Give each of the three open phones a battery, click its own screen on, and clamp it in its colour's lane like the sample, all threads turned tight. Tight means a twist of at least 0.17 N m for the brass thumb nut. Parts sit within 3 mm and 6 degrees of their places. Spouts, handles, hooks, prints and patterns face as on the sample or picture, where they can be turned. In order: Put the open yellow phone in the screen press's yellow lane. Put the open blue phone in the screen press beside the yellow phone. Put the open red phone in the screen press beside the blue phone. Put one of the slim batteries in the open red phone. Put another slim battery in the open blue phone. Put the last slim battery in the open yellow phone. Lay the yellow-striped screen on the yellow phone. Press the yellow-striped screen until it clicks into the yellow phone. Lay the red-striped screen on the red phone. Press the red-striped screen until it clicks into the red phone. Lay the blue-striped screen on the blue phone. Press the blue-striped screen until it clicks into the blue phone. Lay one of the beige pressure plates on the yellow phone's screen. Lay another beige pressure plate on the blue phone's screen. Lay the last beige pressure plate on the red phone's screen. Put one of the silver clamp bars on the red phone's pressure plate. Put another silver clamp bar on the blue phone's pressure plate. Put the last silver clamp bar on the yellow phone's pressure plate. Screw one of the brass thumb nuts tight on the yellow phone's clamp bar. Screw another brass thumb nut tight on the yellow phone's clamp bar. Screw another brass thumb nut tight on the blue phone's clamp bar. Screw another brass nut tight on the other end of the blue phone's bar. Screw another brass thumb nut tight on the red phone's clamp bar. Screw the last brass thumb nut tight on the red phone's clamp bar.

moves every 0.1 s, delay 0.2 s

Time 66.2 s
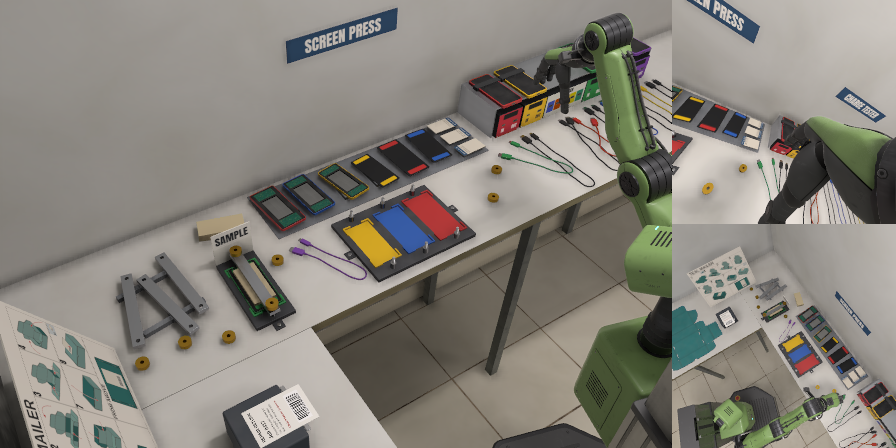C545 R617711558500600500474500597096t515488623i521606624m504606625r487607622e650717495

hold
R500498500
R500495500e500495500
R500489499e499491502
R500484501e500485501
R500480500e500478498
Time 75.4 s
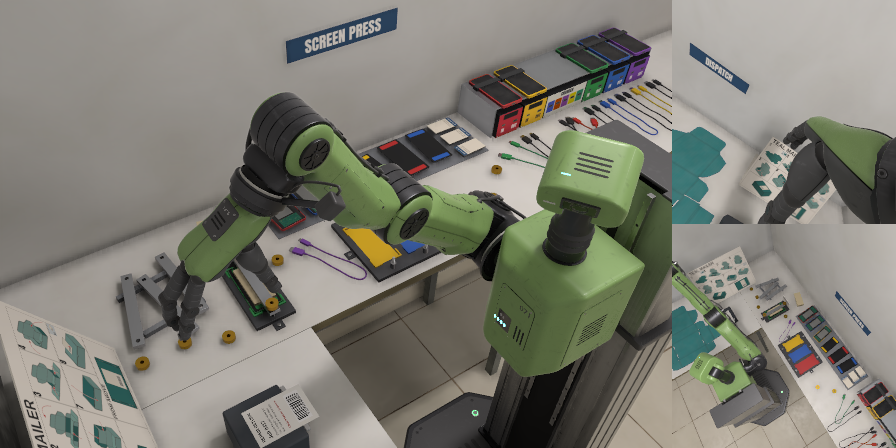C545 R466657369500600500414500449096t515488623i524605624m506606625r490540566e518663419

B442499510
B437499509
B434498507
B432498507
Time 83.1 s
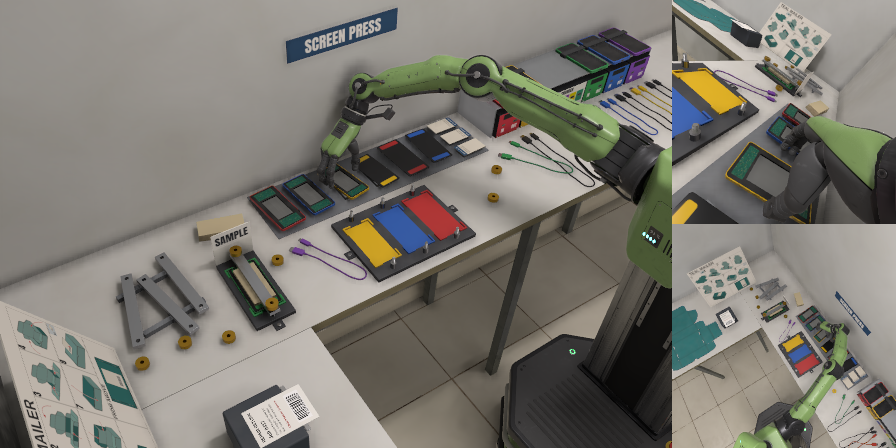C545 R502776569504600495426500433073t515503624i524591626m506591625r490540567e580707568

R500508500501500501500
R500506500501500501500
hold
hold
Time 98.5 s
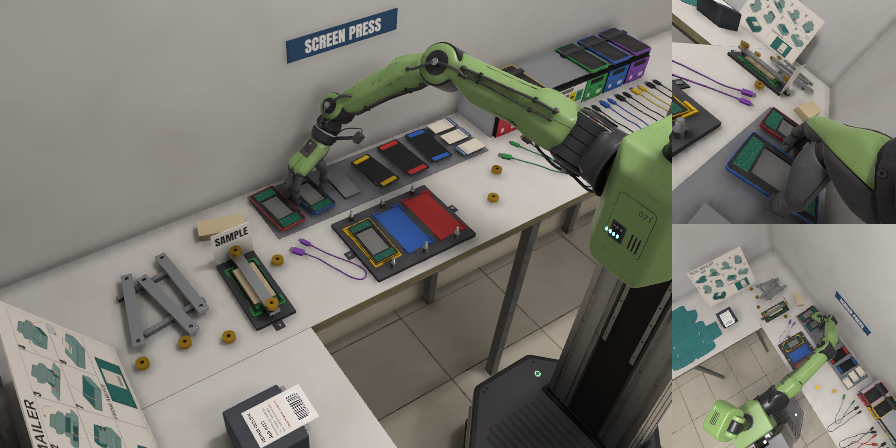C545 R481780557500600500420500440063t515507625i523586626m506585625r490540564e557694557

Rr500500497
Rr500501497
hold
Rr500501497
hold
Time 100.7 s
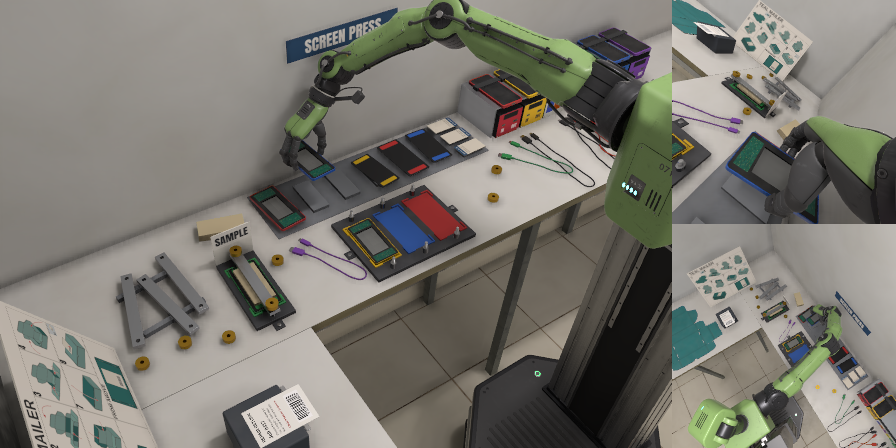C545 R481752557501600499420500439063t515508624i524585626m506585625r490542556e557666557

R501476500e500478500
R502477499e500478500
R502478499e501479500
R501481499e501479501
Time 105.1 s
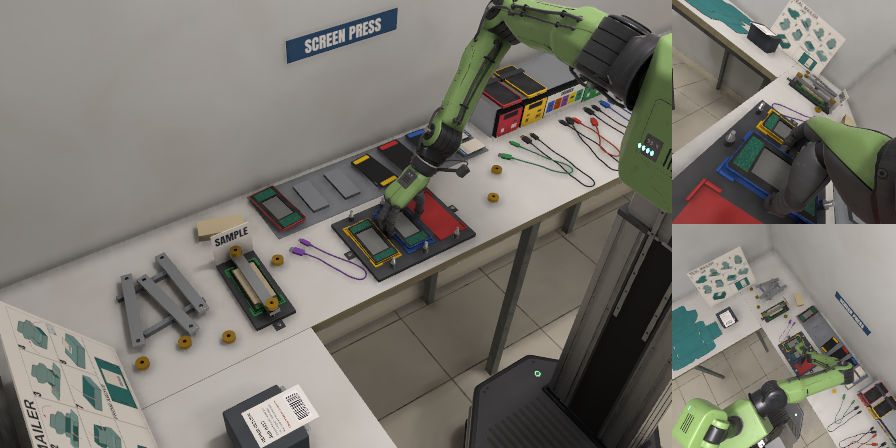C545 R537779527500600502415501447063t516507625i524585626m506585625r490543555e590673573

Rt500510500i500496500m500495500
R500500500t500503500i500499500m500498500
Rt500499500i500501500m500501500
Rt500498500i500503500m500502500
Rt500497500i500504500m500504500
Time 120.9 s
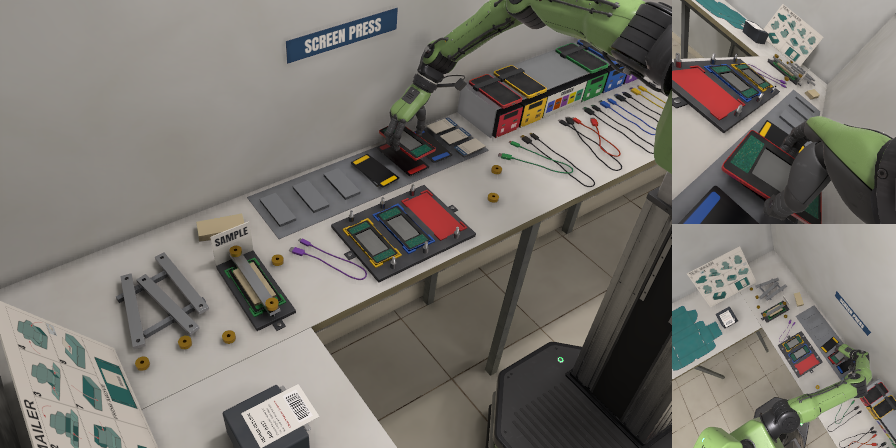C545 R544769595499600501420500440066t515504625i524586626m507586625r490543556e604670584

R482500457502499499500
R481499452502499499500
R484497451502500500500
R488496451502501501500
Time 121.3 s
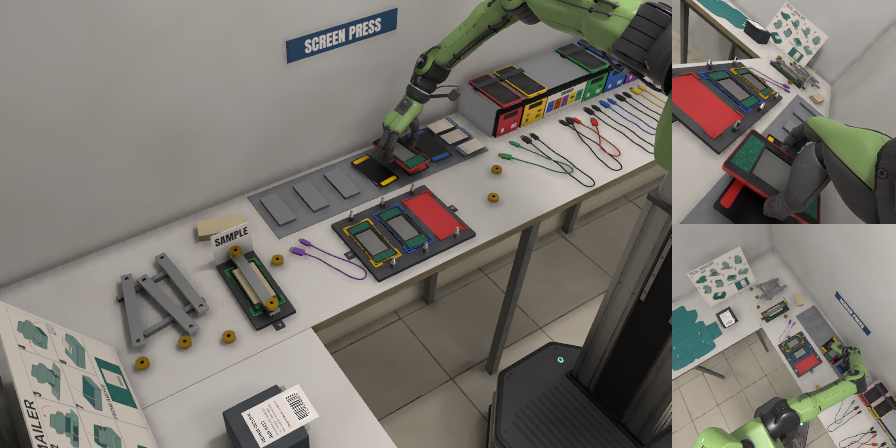C545 R538770582501600503421502439066t515504625i524586626m506586626r490543556e599666582

R492496450503501501500
R500497451504501501500
R510500453504502502500
R522503460505504502500
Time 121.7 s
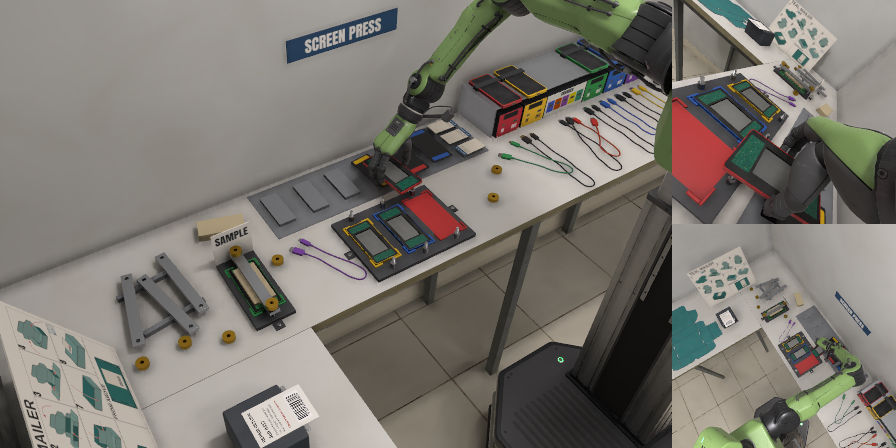C545 R532768560500600507420504440066t515504625i524586626m506586626r490543556e592660580

R534505469505505501500
R542506477505505499500
R545505483505506499500
R537502488504505499500
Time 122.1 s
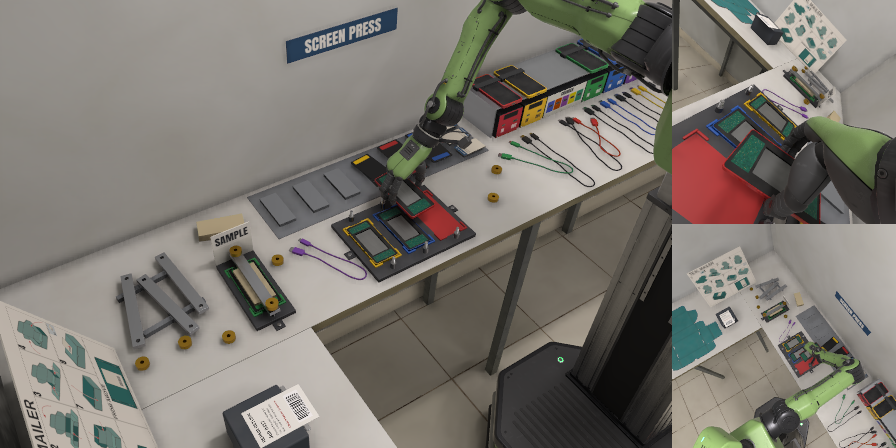C545 R538769544499599514418507444066t515504625i524586626m506586626r490543556e591660579

R527500492503504499500
R514500497
R504500499
R500500500500500499500
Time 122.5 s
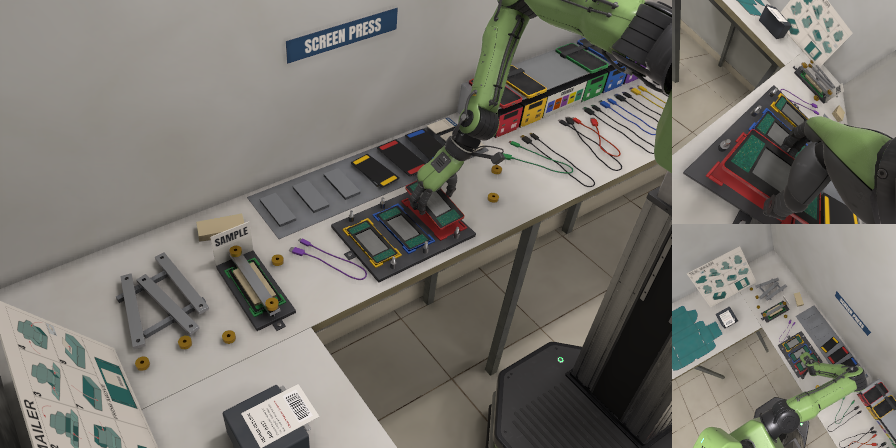C545 R557771537502598521413512452066t515504625i524586626m506586626r490543556e599664582

hold
hold
R498500500500498500500
R496501501500497500500
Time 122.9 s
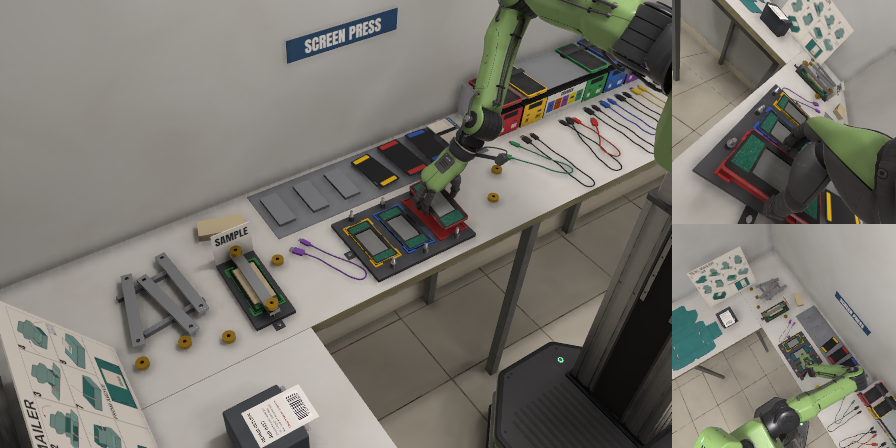C545 R558771537503598521413513452066t515504625i524586626m506586626r490543556e598664582

R495504502498498500500
R496507502496498501500
R499510501493499502500
R501512501491500502500t499513500i500493500
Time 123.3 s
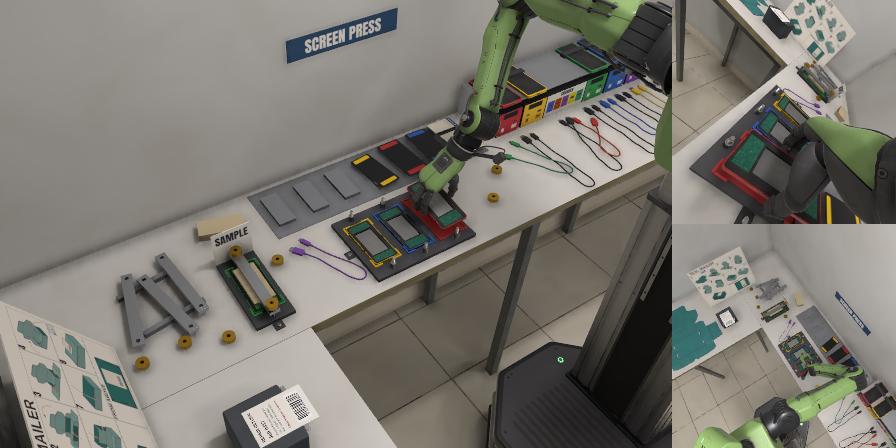C545 R556772537502598520415512450066t515504625i524586626m506586626r490543556e598664582

R501512502492500502500
R500511501493500502500
R500509500494500502500
R500506500496500501500
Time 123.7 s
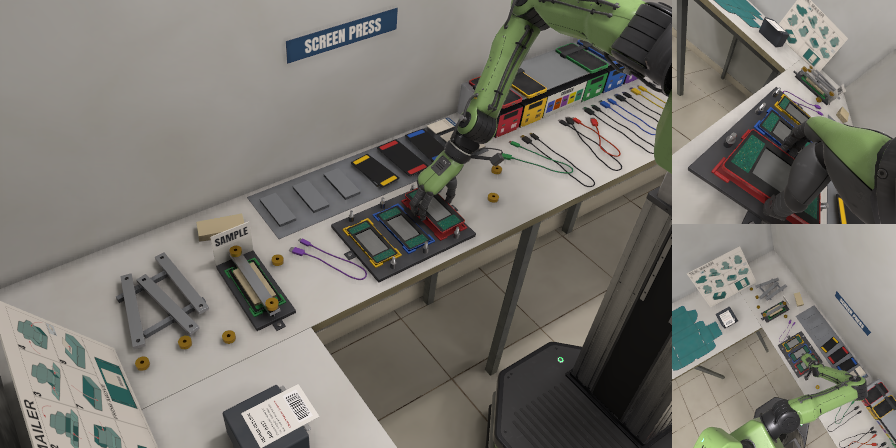C545 R556777538500600509415504448066t514504625i524586626m506586626r490543556e608673584

R500502500498500501500
R500501500t501510500i500495500m500495499
Rt500503500i500498500m500498500
Rt500499500i500501500m500501500
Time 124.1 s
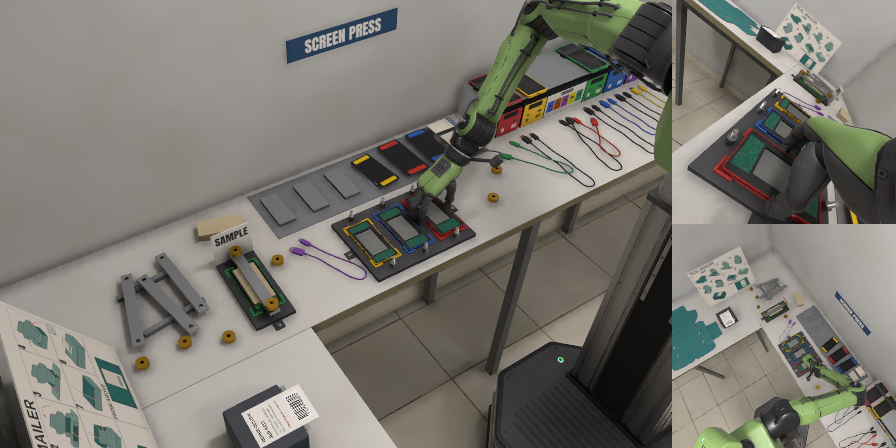C545 R556779538498600502415499448066t514504625i524586626m506586626r490543556e613677584

Rt500498500i500502500m500502500
Rt500497500i500504500m500504500
Rt500497500i500504500m500504500
Rt500499500i500504500m500505500r500499503
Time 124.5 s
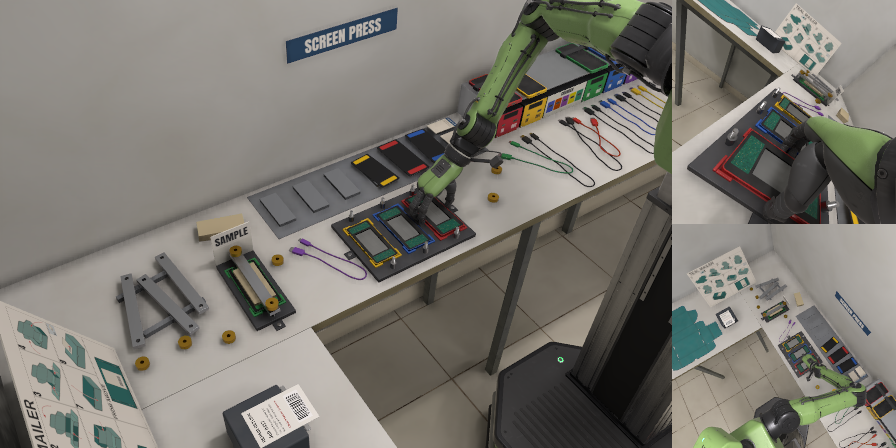C545 R556780538497600502415499448070t514502624i524587626m506587626r490543556e613678584

Ri500503500r500498506
Rt501501500r500497507
Rr500498506
Rr500499504
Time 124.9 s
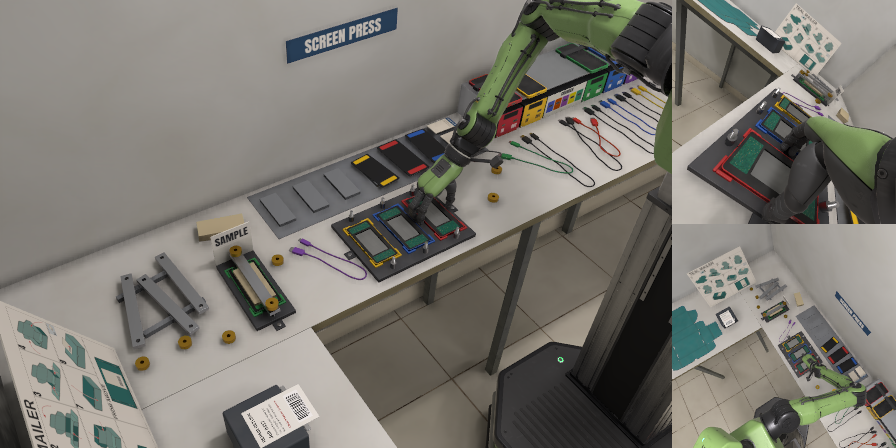C545 R556780538497600502415499448076t514500624i524591626m506592626r490543557e613678584

Rr500500503
hold
R500499500
R500496500501500498500
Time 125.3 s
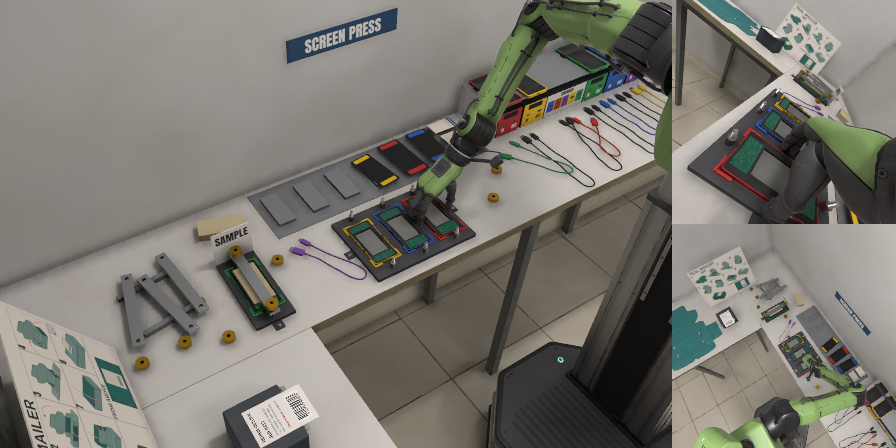C545 R556780538497600502415499448077t515501624i524592626m506593626r490540565e613678584

R500492500502500497500
R496486500503499494500
R492483500504498492500
R486488503500496492500
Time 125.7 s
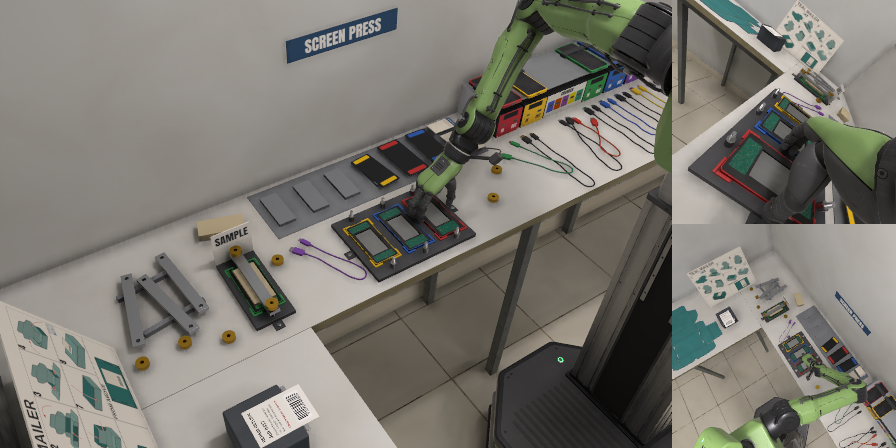C545 R556777538501600504415503448077t515501624i524592626m506593626r490540566e610674584

R482493510496494493500
R485497518494494494500
R490498524493496495500t500496500i500504499m500504499
R494499524495497497500
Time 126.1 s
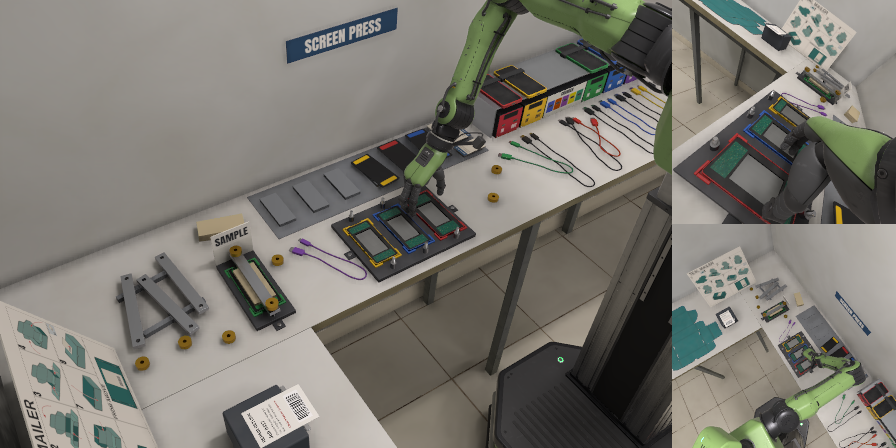C545 R550772541512599503420512441077t515501624i524592626m506593626r490540566e592660580

R497500520497498498500t500497500
R499500511m500501500
hold
hold
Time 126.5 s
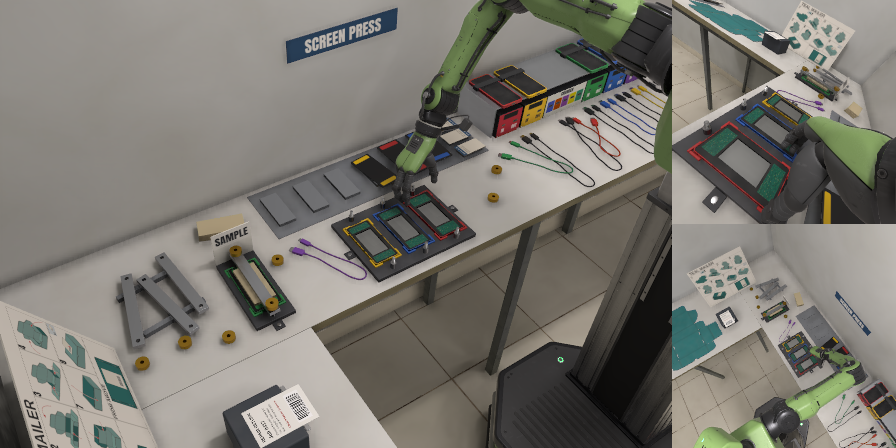C545 R548772550517599497423511437084t515497624i524596625m506596625r490540566e592660580

hold
R500500500 B497500500
B486500500
B471500500
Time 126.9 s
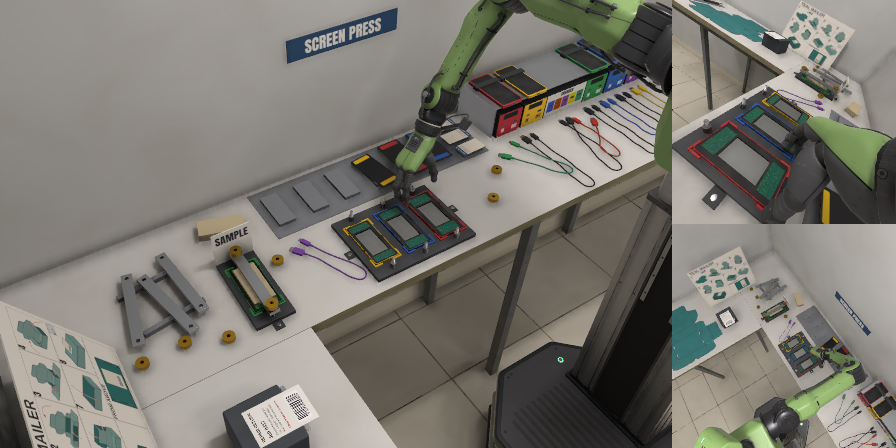C545 R548772550517599497423511437084t515497624i524596625m506597625r490540566e592660580

B458500500
R504498502499500501500 B449500500
R503499501 B444500501
R500500500 B443500501
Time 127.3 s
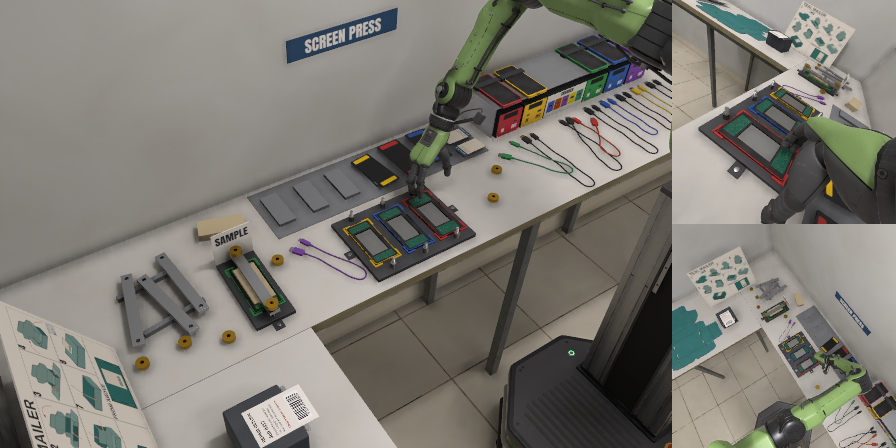C545 R560772558517599497423511437084t515497624i524596625m506597625r490540566e601660586

B447500501
B456500500
B467500500
B482500500
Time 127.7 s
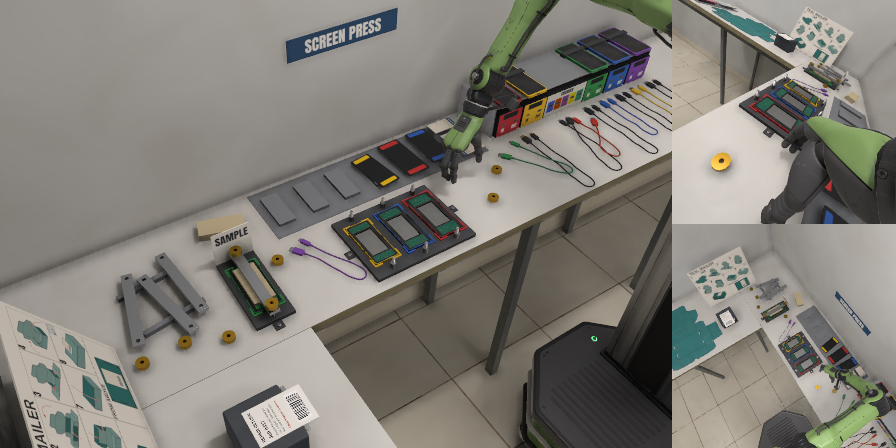C545 R581772570516599496423510437084t515497624i524596625m506597625r490540566e622660598

hold
hold
hold
hold
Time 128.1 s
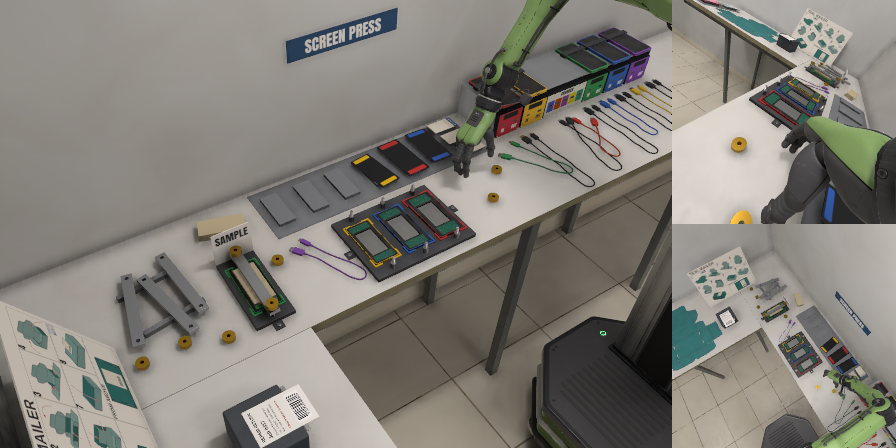C545 R586772574516599496423510437084t515497624i524596625m506597625r490540566e631660603

hold
hold
hold
hold
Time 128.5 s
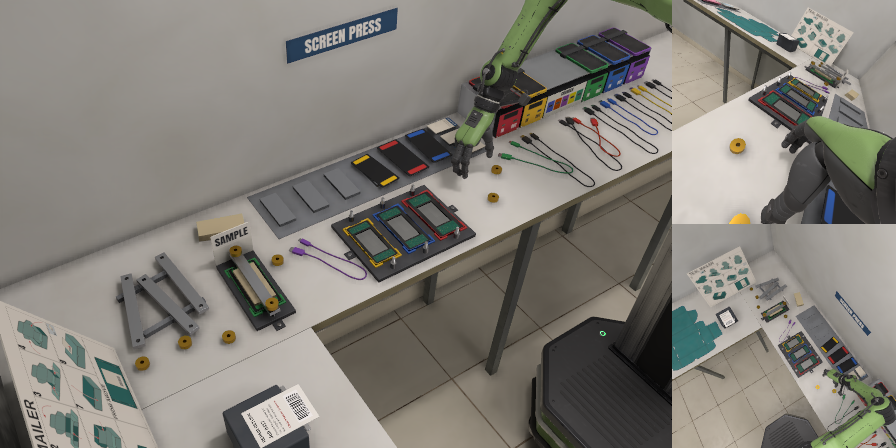C545 R586772574516599496423510437084t515497624i524596625m506597625r490540566e630660603

R500501510499500500500
R500501522498501500500
R500503533498502501500
R500504541499503503500
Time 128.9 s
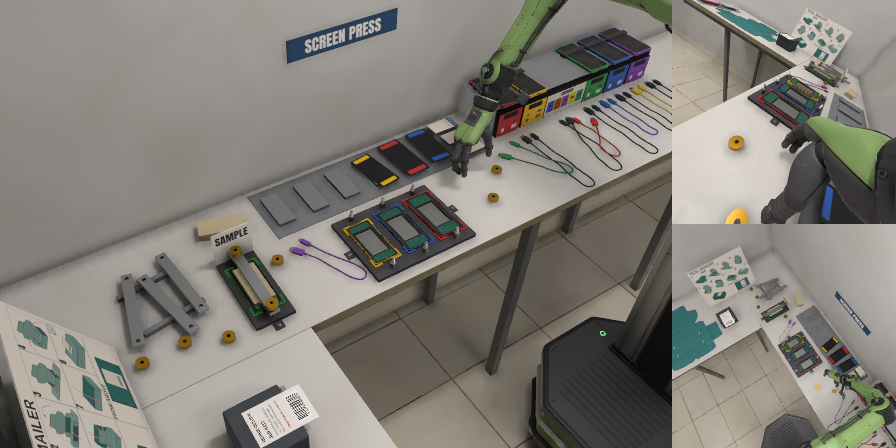C545 R586772577516599495423510437084t515497624i524596625m506597625r490540566e631660604

R502505544500504504500
R505506542501505505500
R506506534502504505500
R505505524502503504500
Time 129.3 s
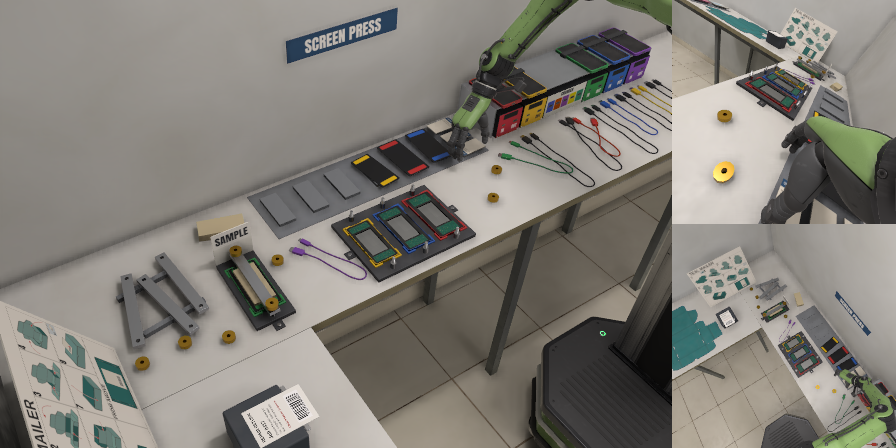C545 R586774594512599493419506441084t515497624i524596625m506597625r490540566e638666606

R502503512501502503500
hold
hold
hold
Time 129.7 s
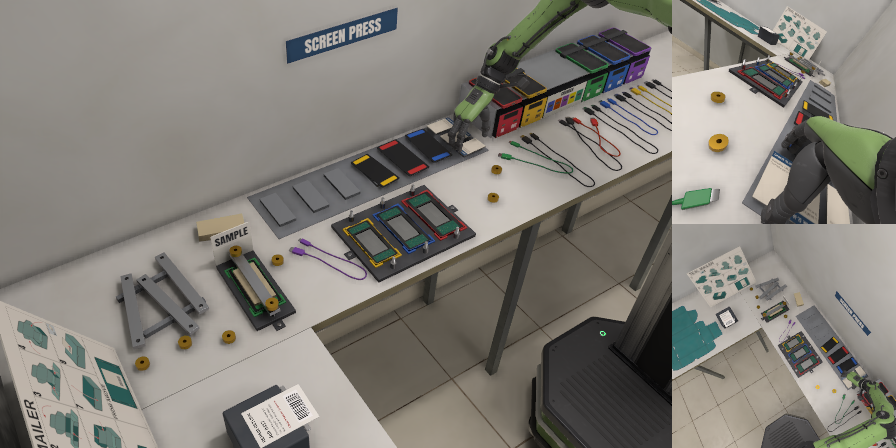C545 R588776603507600494417502444084t515497624i524596625m506597625r490540566e644670608

hold
R502503500501501501500
R503507500502502502500
R503508500502502503500
R502508500503501504500
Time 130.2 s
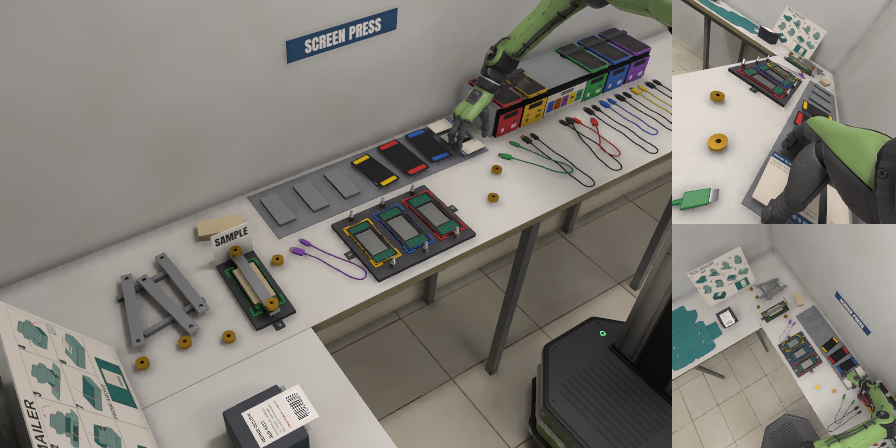C545 R588777603506600495417502445084t515497624i524596625m506597625r490540566e645671608

R501506499502500504500
R500504499501500503500
R500502500501500501500
hold
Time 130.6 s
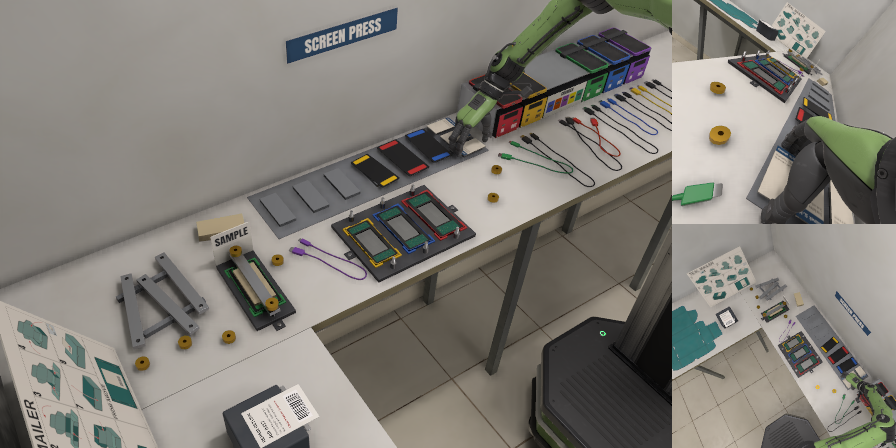C545 R589780603501600498416500446084t515497624i524596625m506597625r490540566e648674608

hold
Rt500504500i500494500m500495500
Rt500505500i500493500
Rt500505500m500495500
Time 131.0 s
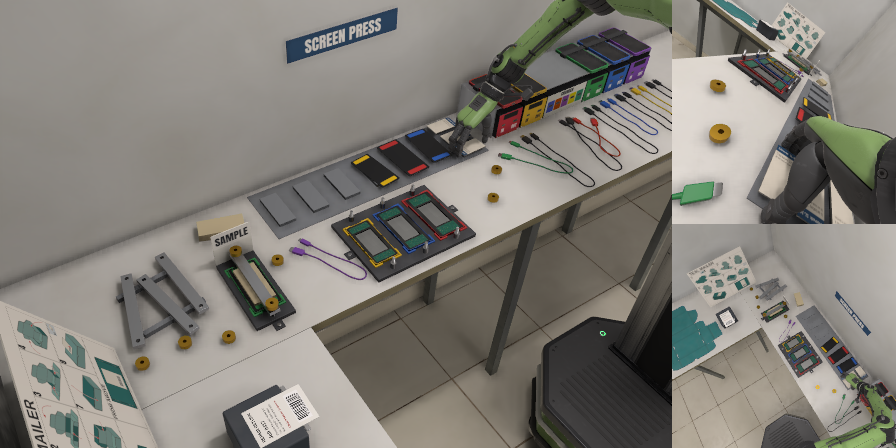C545 R589781603500600499416499446084t515497624i524596625m506596625r490540566e649675608

Rt500501500m500499500
Rt500505501i499496501m500498500r500500499
Rt500506501m500498500r500500497
Rt500507500i499495500m500497500
Rr500500497
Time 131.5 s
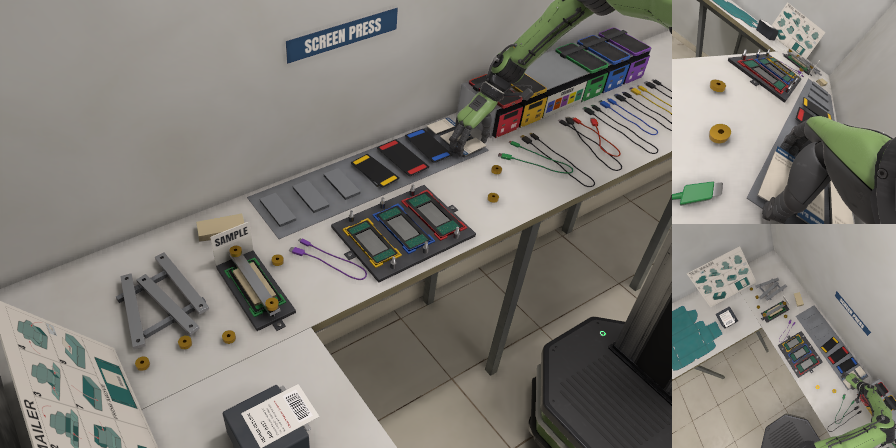C545 R589781603500600499416499446074t515501625i524590625m506591625r490540565e649675608

Ri500496500r500500497
hold
Rt501506501r500501498
hold
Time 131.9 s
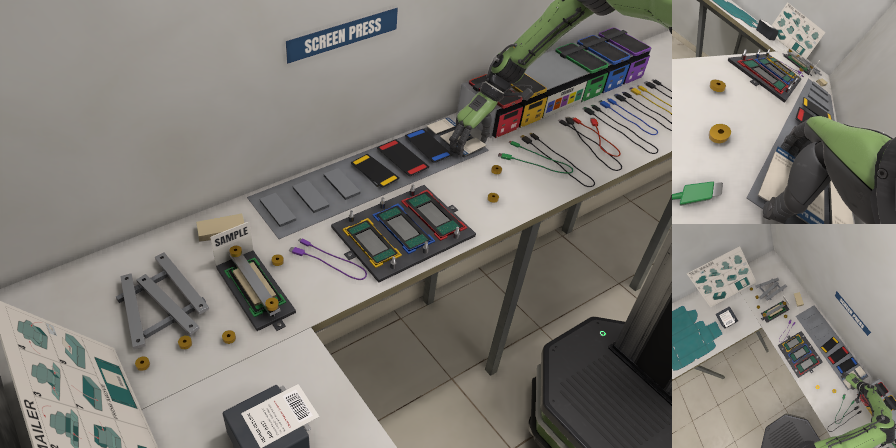C545 R589781603500600499416499446073t515502624i523589625m506591625r490541562e649675608

R500496500499500498500
R498491500498499496500
R495481497496495493500
R491472492495490491500
R487471486496486492500
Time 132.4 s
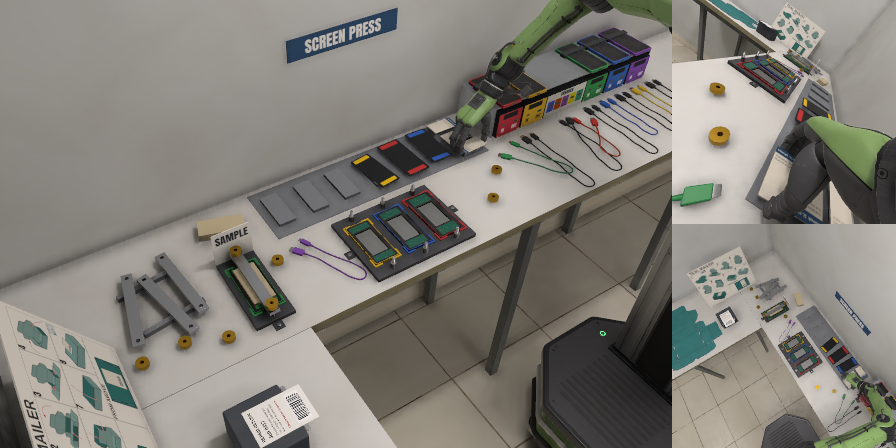C545 R588779603502600498416501446073t515502625i524590625m506591625r490541560e647673608

R484474481498484496500
R484476478498483499500
R484477476498482500500
R484478475498482501500
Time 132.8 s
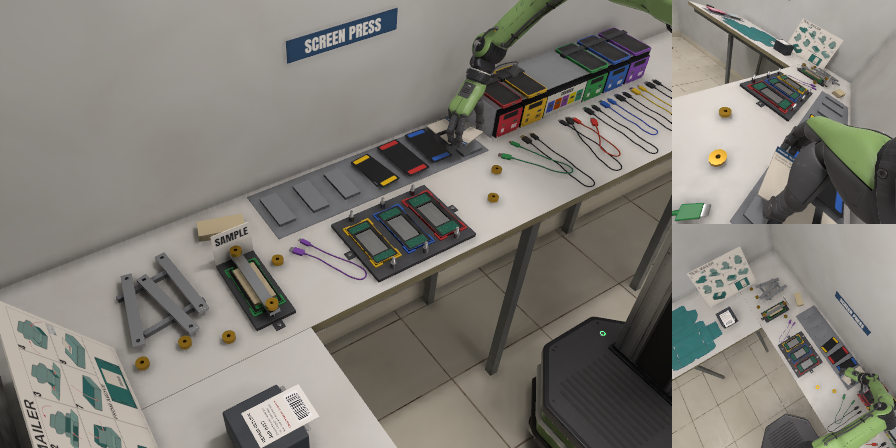C545 R583767598513599494428505431073t515502625i524590625m506591625r490541560e634663605

R484478474498482502500
R485478473497482502500
R485478473497483502500
R486477473498483502500
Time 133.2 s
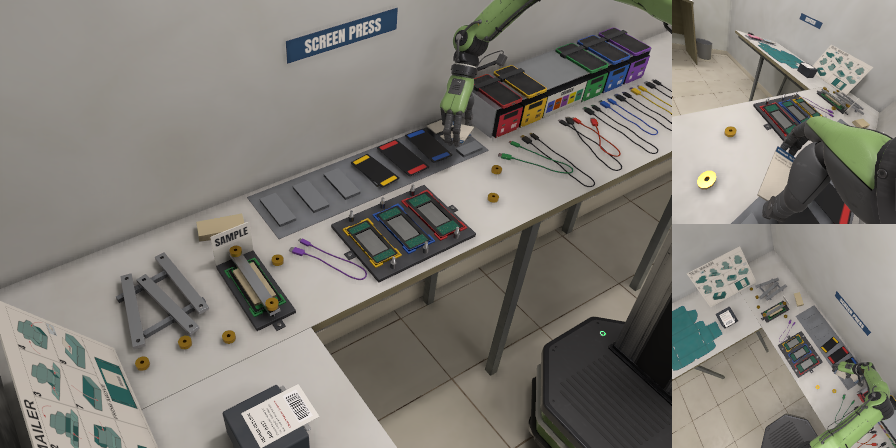C545 R577759589514599495447503415073t515502625i524590625m506591625r490541560e624656600

R486476472498482502500
R487476471498482502500
R488475471498483502500
R489474471498483502500
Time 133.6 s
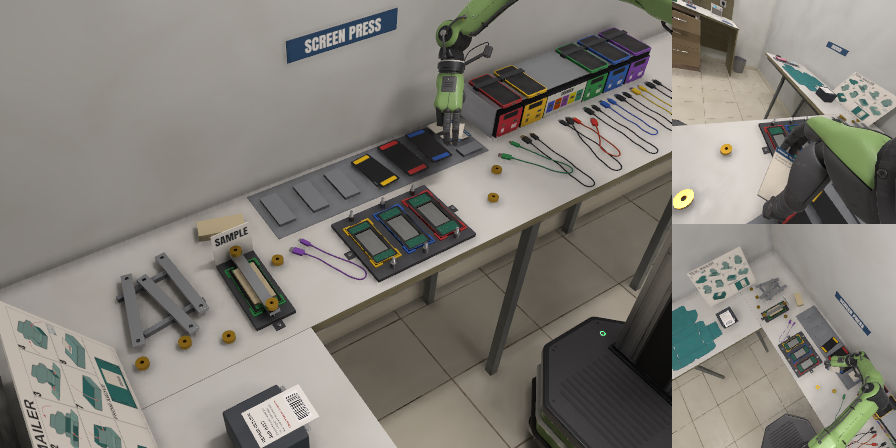C545 R569748575512599495475498403073t515502625i524590625m506591625r490541560e615650593

R489473470498482502500
R490473470498482502500
R491472470498483502500
R492471470498483502500t499506500r500500499
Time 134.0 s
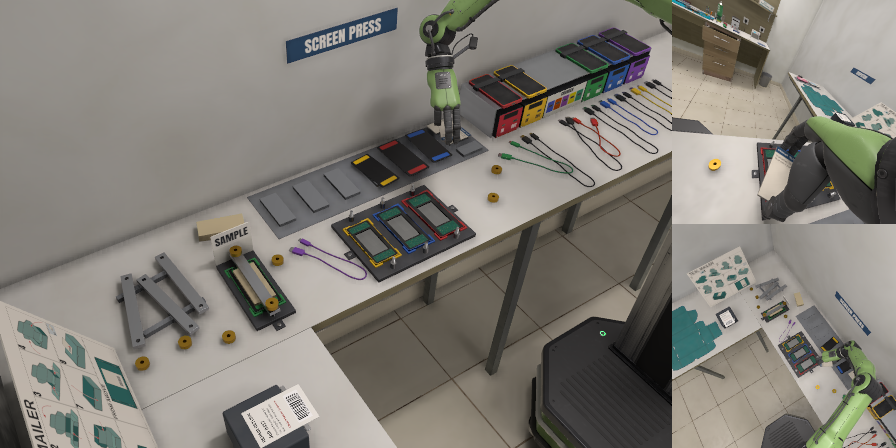C545 R564738564510599495498496400073t515502625i524590625m506591625r490541560e608642585

R492470470499482503500
R493469470499482503500
R494470470500483503500
R496476476500487502500
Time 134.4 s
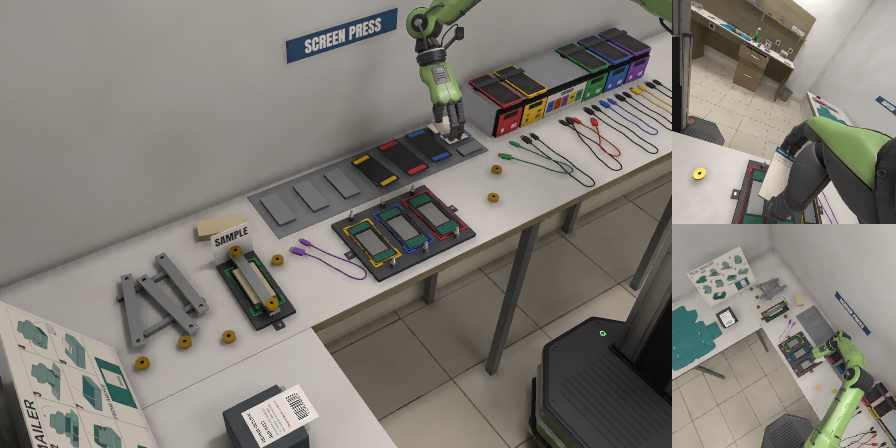C545 R560724549507600496529494404073t514502624i524590625m506591625r490541559e602634575

R498482483500491501500
R500490492500495501500
R500497498
Rt501506500
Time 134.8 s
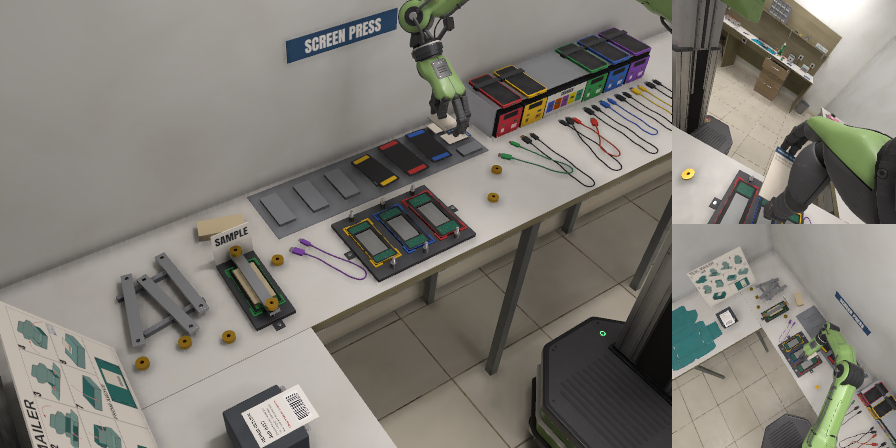C545 R557714539505600497547495412073t514502624i524590625m506591625r490541559e598627566

hold
hold
hold
R501501500
